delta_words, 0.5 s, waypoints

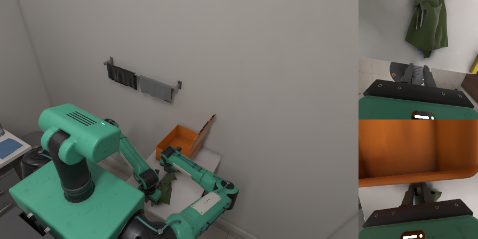R 53 1046 827, 11 97 22, 90 0 -44, 24. L -48 1012 595, 4 100 5, 88 -1 -48, 27. Base. Camera 1063, 6 61 79, 99 -10 0

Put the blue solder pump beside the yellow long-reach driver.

R right 0 tipaway 0 close 6 L right 0 tipaway 1 B500500500
